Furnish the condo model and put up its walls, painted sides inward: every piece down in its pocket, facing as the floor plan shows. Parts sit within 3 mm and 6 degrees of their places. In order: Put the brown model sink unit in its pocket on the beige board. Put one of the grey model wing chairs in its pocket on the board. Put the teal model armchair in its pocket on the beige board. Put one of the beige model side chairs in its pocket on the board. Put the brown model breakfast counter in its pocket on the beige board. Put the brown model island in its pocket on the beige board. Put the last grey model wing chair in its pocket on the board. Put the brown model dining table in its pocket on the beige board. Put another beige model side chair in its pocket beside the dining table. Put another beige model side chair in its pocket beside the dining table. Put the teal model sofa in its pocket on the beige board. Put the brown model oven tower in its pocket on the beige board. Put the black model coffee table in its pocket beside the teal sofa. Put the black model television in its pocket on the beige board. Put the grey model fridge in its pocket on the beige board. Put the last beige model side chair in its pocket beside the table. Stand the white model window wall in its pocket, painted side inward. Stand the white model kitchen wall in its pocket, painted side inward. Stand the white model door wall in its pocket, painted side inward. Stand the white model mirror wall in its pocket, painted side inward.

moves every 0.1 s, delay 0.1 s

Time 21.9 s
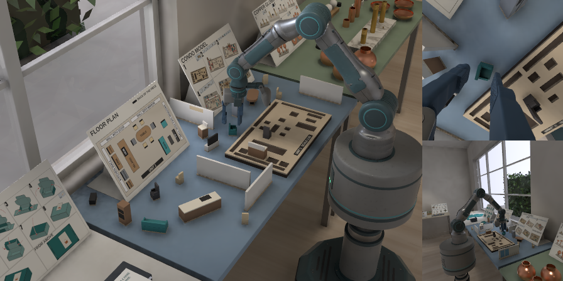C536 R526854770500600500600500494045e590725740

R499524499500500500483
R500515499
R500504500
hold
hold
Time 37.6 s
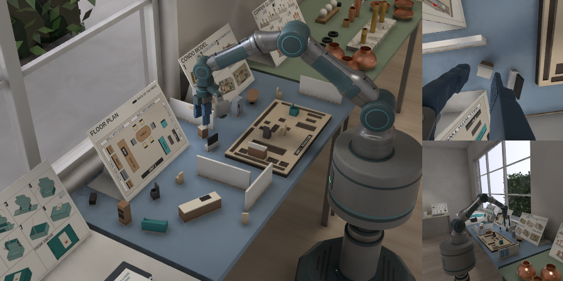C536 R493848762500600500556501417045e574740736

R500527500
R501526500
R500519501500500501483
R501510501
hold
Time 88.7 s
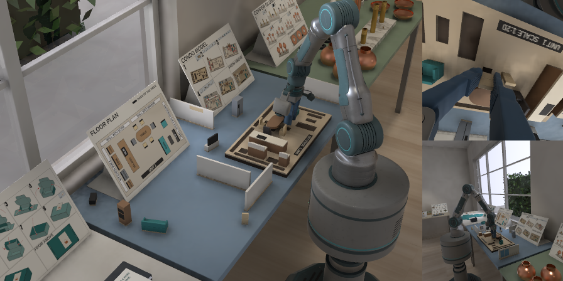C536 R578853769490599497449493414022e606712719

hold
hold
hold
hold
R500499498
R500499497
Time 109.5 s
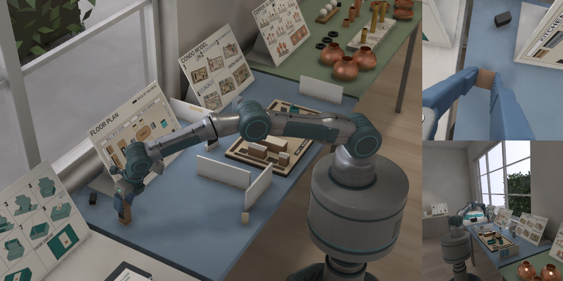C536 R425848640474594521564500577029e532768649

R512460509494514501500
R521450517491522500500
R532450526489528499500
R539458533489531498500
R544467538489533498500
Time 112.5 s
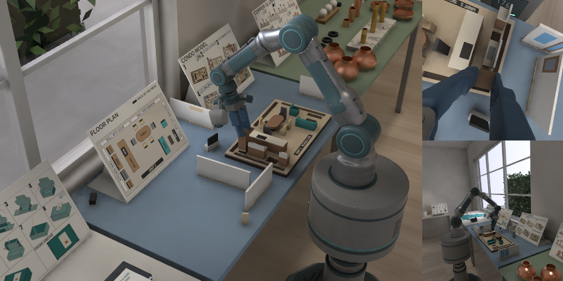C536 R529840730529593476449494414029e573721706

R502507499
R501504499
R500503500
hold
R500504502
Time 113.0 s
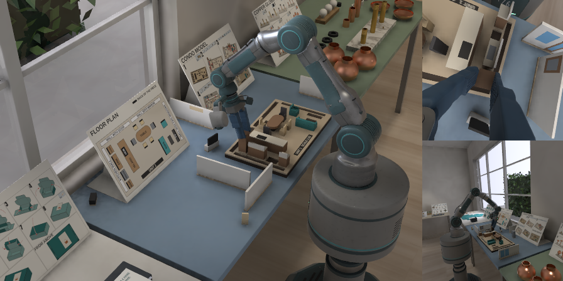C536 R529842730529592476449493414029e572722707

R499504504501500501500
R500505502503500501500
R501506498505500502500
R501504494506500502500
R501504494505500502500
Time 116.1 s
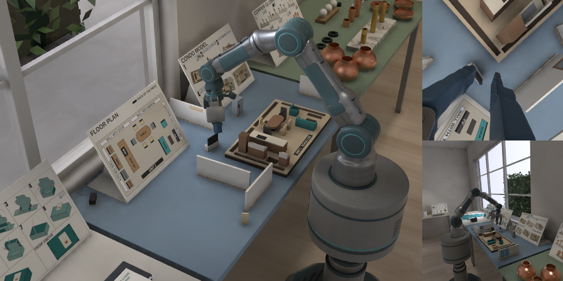C536 R505840736508599488500488401034e569723705

B501510500
B503520500
B504530500
B505540500
B506549500
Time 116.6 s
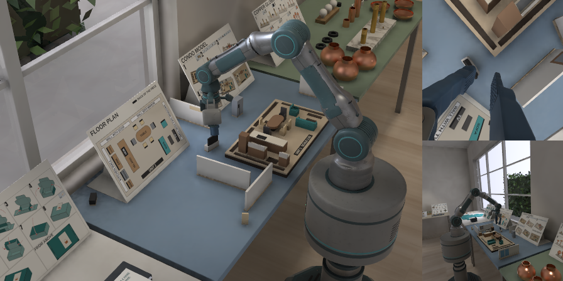C536 R502839732507599488500488401034e564723699

B507557500
B508562500
B509566500
B509568501
B508569501
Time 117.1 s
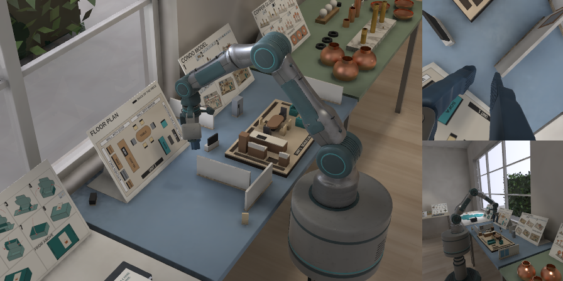C536 R482840706508599488500488401034e545723675

B508568500
R501498499 B508565500
B508560500
B507554500
B506546500
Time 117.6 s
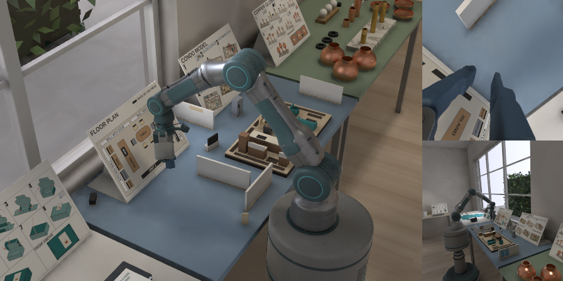C536 R460839678508599488500488401034e524723647

B505537501
B503526501
B502516500
hold
hold
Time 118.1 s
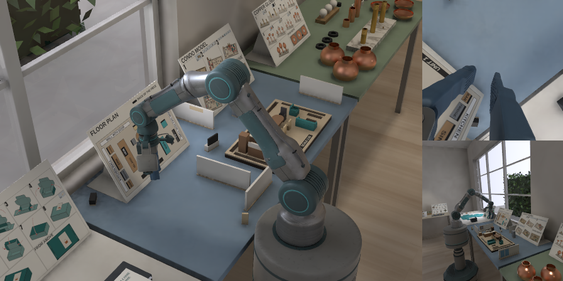C536 R448839664508599488501488401034e513723633

hold
hold
R492500493501495501500
R482502486502489502500
R471507476504480502500
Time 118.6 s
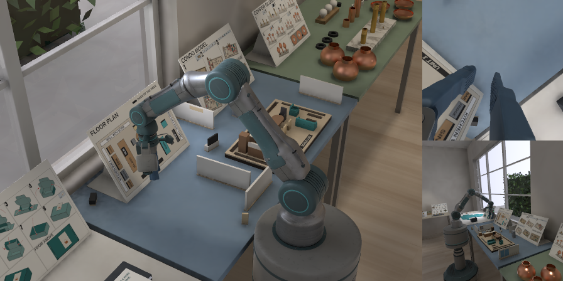C536 R447840664508599489503489401034e512723633

R463511469506471503500
R458514467508463503500
R457514470509460502500
R455514478509459501500
R453514487510459499500
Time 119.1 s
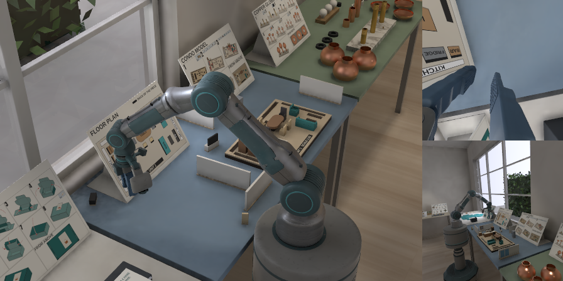C536 R427846649506600504555500417034e500730623

R451514500510459497500
R450512512510460496500
R454510527510463495500
R460509536509467494500
R473507536507476496500
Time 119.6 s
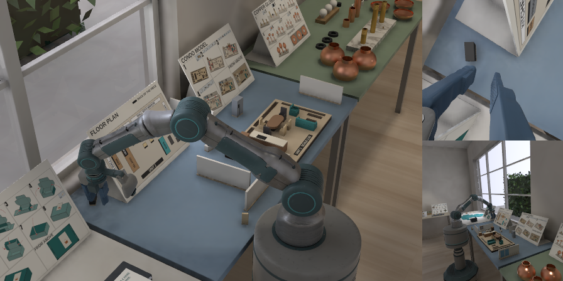C536 R402853651502597525597504476034e484748618

R486505529505485498500
R497501517503493500500
R501499507
hold
hold
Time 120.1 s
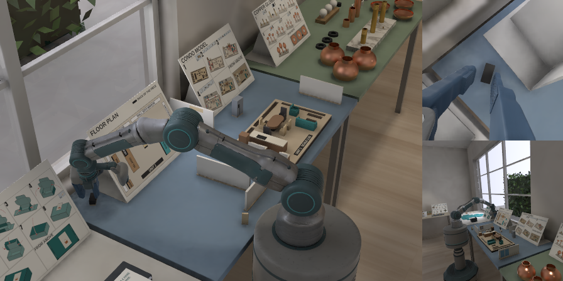C536 R394856663500595532600500502034e480758622

hold
hold
R502498501
R502498502
hold
hold
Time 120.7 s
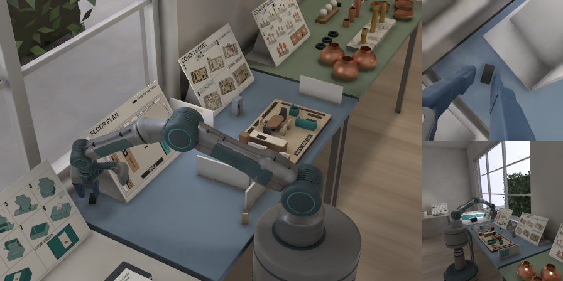C536 R394856663499595532600500502034e480757622

hold
R503504499
R504510498500501500500
R502514498
R500514500500500500482
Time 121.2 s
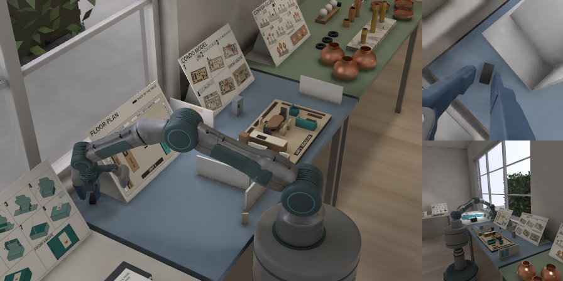C536 R394858663499595532600500502034e479758622

R500509501
hold
hold
R503497499
R508489495500500500494
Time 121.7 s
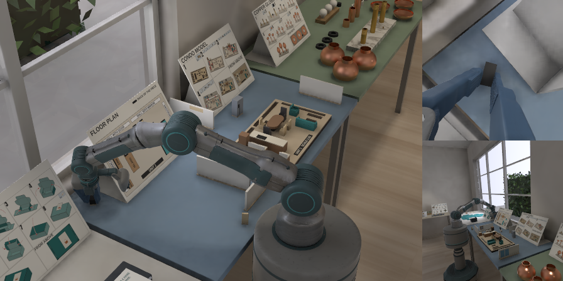C536 R394862663500595532600500501021e478761622

R516478489
R531469480
R545467475
R555467477
R560468486
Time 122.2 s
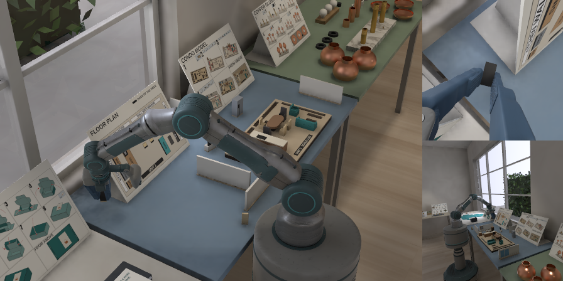C536 R408850654498594533600501502021e487743617

R562470499
R563472511499503499500
R562475521498509500500
R561478528497515501500
R560482533495520502500
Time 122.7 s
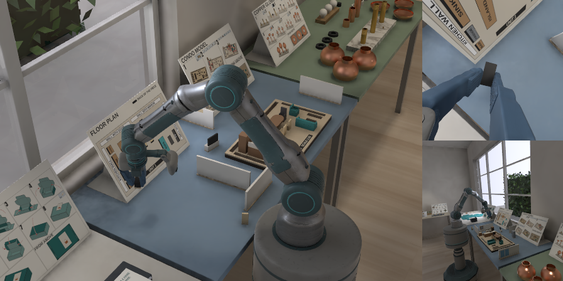C536 R440836657500595531600502494021e511718616

R559484535495524502500
R558486537495526502500
R558488538495528502500
R558491540495530501500
R558493540495532500500
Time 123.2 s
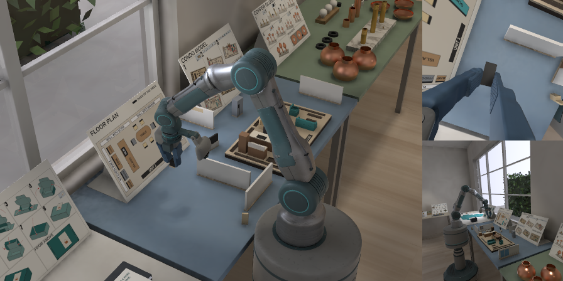C536 R468830673505597522589505455021e530709623

R557495541496533500500
R557496541497533499500
R557498541497534498500
R556500541498534497500
R556502541498534496500
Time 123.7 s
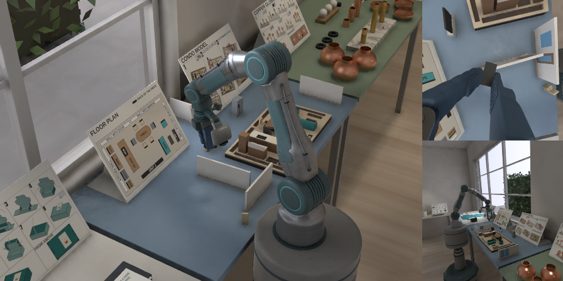C536 R500828696514599506543499410021e541708633

R557503540499533495500
R557505540499532494500
R557506540500530494500
R557508540501529493500
R557510538501527493500
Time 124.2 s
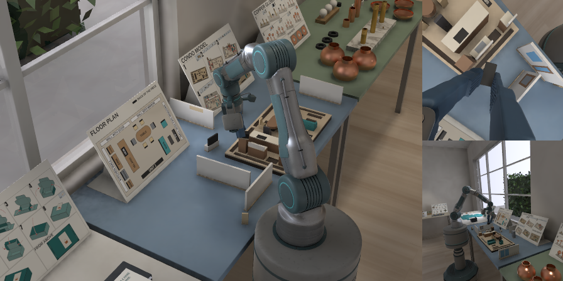C536 R530831718522597492487495401021e547714649

R557512537501524493500
R555513534501520493500
R545511527502515495500
R532508519502510496500
R517503510
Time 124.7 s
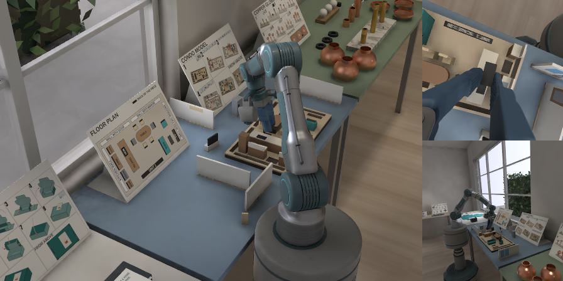C536 R556837734527595484451499413021e555723666

hold
R501499500
hold
hold
hold
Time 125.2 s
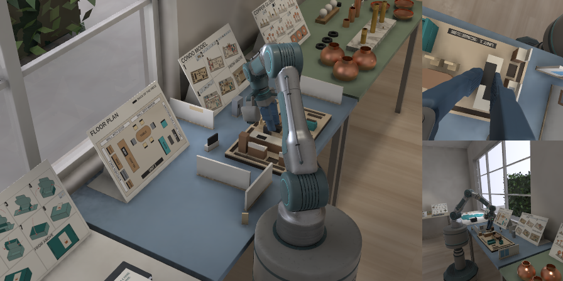C536 R559838736528595484450500414021e556725668

R500499498
R500499497
hold
R500499498
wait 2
B500497500
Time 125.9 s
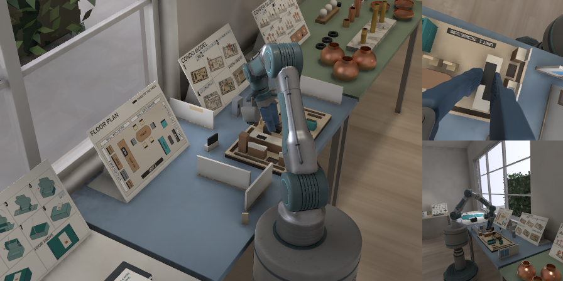C536 R559838736528595484450500414021e556725668

B498489500
B495476500
B493463500
B491452500
B490444500
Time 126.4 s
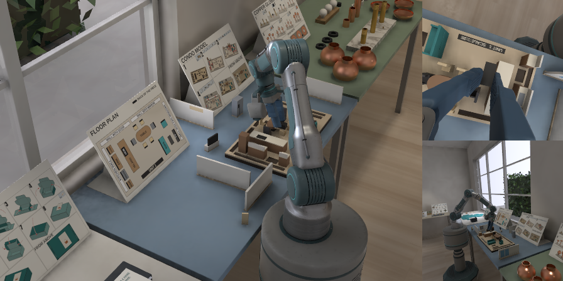C536 R567838745528595484450501414021e562725675

B489439500
B488436500
R500498498500501500500 B488437500
B489440500
R499498498500500500500 B490446500
